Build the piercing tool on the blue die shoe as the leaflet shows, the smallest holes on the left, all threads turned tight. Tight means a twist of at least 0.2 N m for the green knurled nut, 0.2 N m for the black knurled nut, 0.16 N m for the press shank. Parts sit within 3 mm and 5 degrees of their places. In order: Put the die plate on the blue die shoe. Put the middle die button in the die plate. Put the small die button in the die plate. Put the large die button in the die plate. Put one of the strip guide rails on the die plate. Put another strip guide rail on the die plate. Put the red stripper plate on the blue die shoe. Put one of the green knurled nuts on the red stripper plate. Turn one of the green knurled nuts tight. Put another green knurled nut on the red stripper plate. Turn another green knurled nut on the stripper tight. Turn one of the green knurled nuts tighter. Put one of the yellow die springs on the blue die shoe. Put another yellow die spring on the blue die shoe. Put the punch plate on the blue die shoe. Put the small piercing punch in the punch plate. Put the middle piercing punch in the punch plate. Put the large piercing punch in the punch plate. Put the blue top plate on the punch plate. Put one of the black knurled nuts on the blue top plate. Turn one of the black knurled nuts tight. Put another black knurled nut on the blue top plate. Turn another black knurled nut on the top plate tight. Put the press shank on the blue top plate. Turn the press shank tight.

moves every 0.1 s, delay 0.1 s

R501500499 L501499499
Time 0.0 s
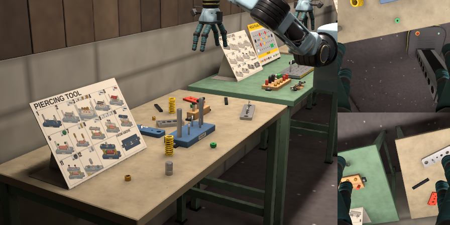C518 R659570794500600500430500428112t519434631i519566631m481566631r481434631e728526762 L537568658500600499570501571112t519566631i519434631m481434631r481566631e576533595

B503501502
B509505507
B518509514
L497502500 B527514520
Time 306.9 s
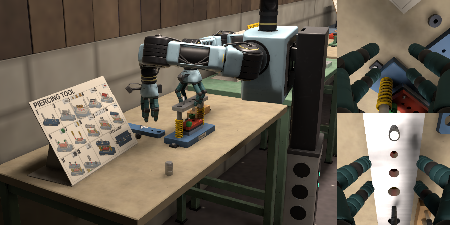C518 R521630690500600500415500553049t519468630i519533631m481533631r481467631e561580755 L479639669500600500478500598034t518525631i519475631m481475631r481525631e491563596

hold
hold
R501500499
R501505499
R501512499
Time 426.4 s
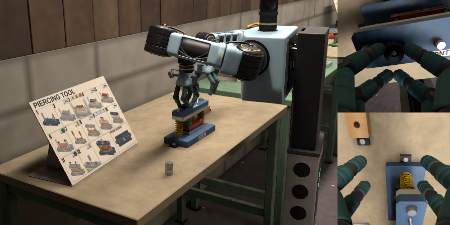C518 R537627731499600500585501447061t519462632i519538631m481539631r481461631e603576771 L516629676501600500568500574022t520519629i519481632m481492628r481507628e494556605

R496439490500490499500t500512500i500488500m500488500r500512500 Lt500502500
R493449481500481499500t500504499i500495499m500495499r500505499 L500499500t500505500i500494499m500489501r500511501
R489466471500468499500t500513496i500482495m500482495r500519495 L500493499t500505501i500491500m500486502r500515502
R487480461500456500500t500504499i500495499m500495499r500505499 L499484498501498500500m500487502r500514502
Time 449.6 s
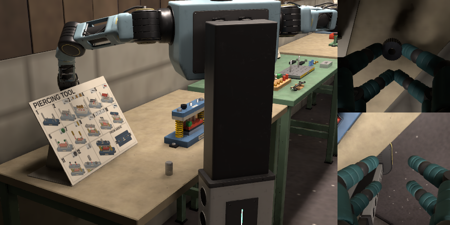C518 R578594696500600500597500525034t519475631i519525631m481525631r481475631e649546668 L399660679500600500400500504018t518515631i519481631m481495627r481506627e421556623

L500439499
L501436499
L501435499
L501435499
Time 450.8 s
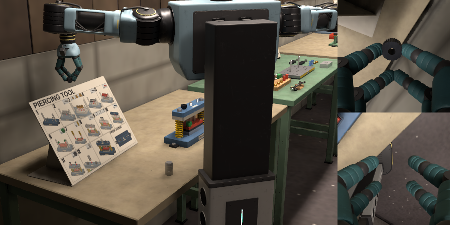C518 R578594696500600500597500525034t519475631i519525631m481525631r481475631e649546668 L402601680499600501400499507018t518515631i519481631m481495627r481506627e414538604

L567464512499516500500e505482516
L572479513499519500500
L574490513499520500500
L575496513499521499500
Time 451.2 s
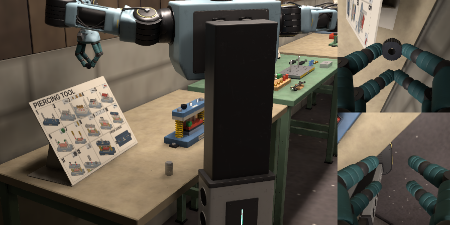C518 R578594696500600500597500525034t519475631i519525631m481525631r481475631e649546668 L424588684499600500403499525018t518515631i519481631m481495627r481506627e415532607

L575498513499521499500i500530485
L575500512499521499500
L575500512500521499500
L576500513500521498500e520488540
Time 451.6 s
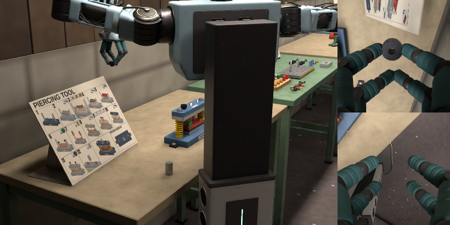C518 R578594696500600500597500525034t519475631i519525631m481525631r481475631e649546668 L448587689498600500411499546018t518515631i519481631m481495627r481506627e418529617

L576500513500521498500
L576500513500521499500
L576500513500521499500
L575500513500521499500
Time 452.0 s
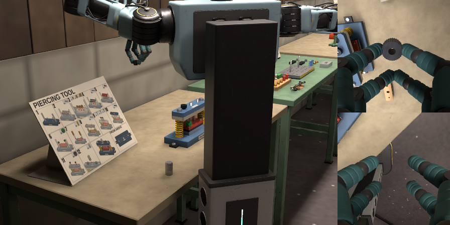C518 R578594696500600500597500525034t519475631i519525631m481525631r481475631e649546668 L472587693499600500424499565018t518515631i519481631m481495627r481506627e425525630

L575501513500521499500
L575506513500521499500e546498543
L576514512500521499500
L576528512500520498500
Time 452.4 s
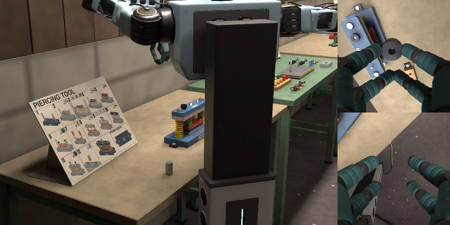C518 R579594696500600500597500525034t519475631i519525631m481525631r481475631e649546668 L495588698498600500441499581018t518515631i519481631m481495627r481506627e438524644

L575541512501520498500
L573552512501519498500
L568557511501517499500
L556558509501513499500
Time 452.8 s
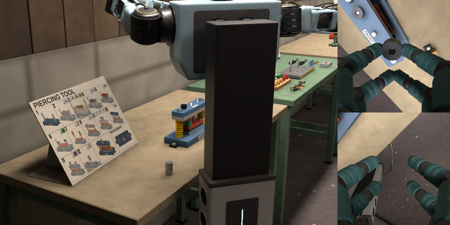C518 R579594696500600500597500525034t519475631i519525631m481525631r481475631e649546668 L518601702499600499460500592018t518515631i519481631m481495627r481506627e456529657

L542556505501509499500
L526547502
L513535500
L505521499
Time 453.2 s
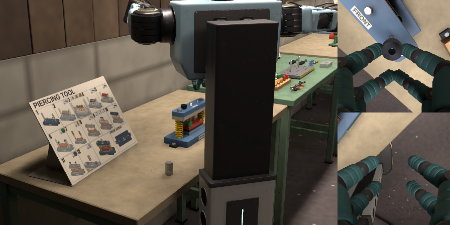C518 R579594696500600500597500525034t519475631i519525631m481525631r481475631e649546668 L532618704499600499469501595018t518515631i519481631m481495627r481506627e471540662

L501510498
hold
hold
hold
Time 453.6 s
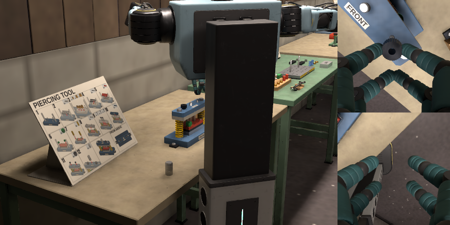C518 R579594696500600500597500525034t519475631i519525631m481525631r481475631e649546668 L532622704500600500469500595018t518515631i519481631m481495627r481506627e473543663

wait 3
L498499499
hold
L498499498t500483493
hold
hold
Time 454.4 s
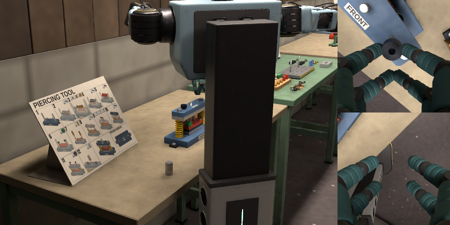C518 R579594696500600500597500525034t519475631i519525631m481525631r481475631e649546668 L532622704500600500469500595018t518515631i519481631m481495627r481506627e472543663

hold
L499503499
L500507499500501500500
L500510499
L500510499
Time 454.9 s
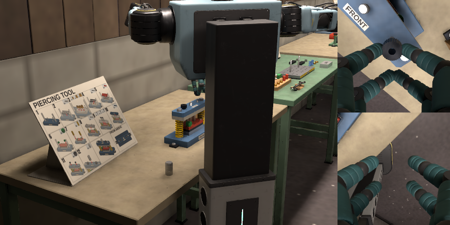C518 R579594696500600500597500525034t519475631i519525631m481525631r481475631e649546668 L532623704500600500470500595018t518515631i519481631m481495627r481506627e473543663

L500508499
L499507499
L499506498
L499505498
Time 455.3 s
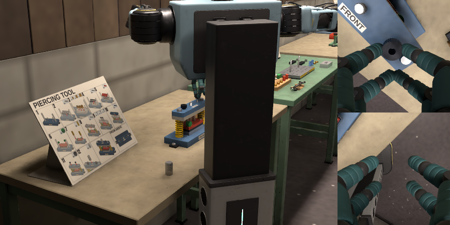C518 R579594696500600500597500525034t519475631i519525631m481525631r481475631e649546668 L532626704500600500470500595018t518515631i519481631m481495627r481506627e473545663

hold
hold
hold
L499499498
L499495498
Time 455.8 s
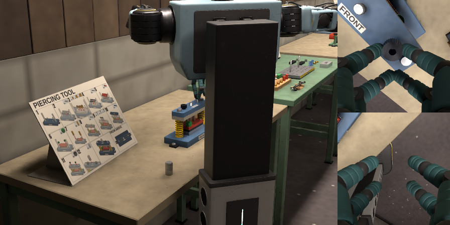C518 R579594696500600500597500525034t519475631i519525631m481525631r481475631e649546668 L532627704499600500470500595018t518515631i519481631m481495627r481506627e474546663

L499492498501500499500
L499490499
L499491499
L500494498500500500500
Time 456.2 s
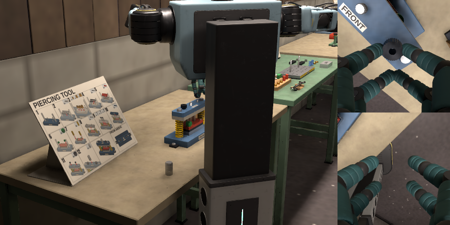C518 R579594696500600500597500525034t519475631i519525631m481525631r481475631e649546668 L532625704500600500470500595018t518515631i519481631m481495627r481506627e473544663

hold
hold
L499499499
hold
L499501498
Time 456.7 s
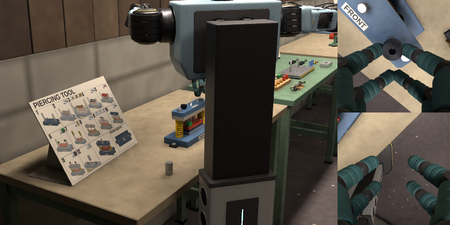C518 R579594696500600500597500525034t519475631i519525631m481525631r481475631e649546668 L532624704500600500470500595018t518515631i519481631m481495627r481506627e473544663

L499503498
L499504498
L499504498
L500504498
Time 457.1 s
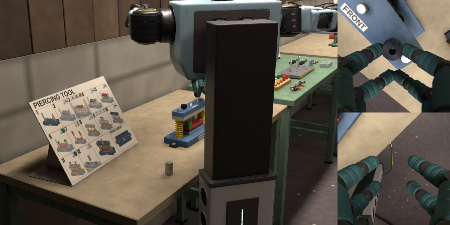C518 R579594696500600500597500525034t519475631i519525631m481525631r481475631e649546668 L532625704500600500470500595018t518515631i519481631m481495627r481506627e473544663

L500505498
L499505499
L499504499
L499503499
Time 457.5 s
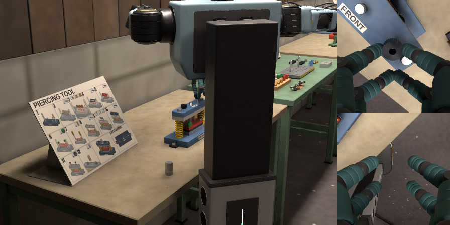C518 R579594696500600500597500525034t519475631i519525631m481525631r481475631e649546668 L532626704500600500470500595018t518515631i519481631m481495627r481506627e473545663

hold
hold
hold
hold
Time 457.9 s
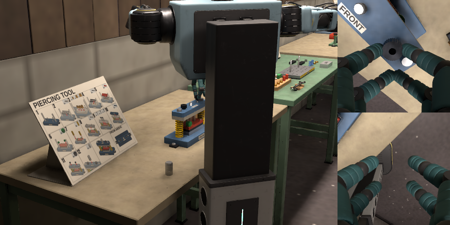C518 R579594696500600500597500525034t519475631i519525631m481525631r481475631e649546668 L532627704500600500470500595018t518515631i519481631m481495627r481506627e473546663

L499501499i500531483m500517490r500483490
L499503499
L499505499
L499505498500503500500
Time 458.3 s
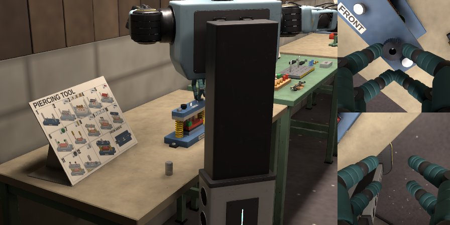C518 R579594696500600500597500525034t519475631i519525631m481525631r481475631e649546668 L532628704500600500470500595018t518515631i519482631m481495627r481506627e473546663

L500503495500523500500
L500502492500545500500
L499500490500563500500
L497500489500571499500
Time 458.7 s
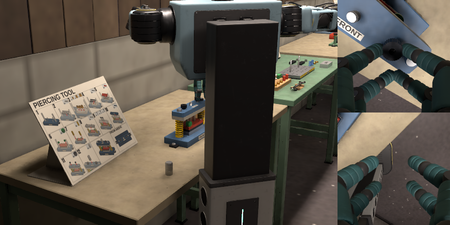C518 R579594696500600500597500525034t519475631i519525631m481525631r481475631e649546668 L533629703500600500498500600018t518515631i519482631m481495627r481506627e473547663

L495500489500574499500
L493500490500575499500
L491500492500575500500e492498499
L489500494500575500500e492498499
